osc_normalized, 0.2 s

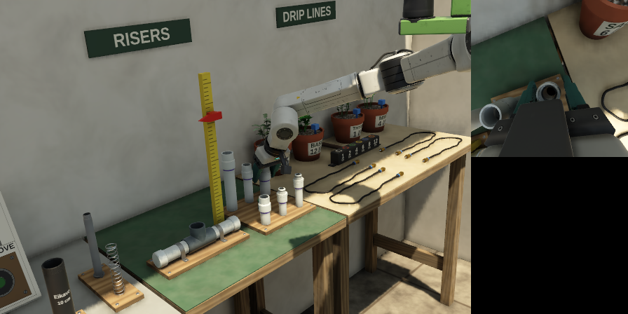R 969 -206 75, 50 -25 -83, -44 -90 0, 54. Base. Camera 276 982 619, 52 -79 -33, -85 -53 -8

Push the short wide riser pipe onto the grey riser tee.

[0.003, 0.001, -0.002, 0.000, 0.000, 0.000, -0.15, 0.000, 0.000, 0.000]
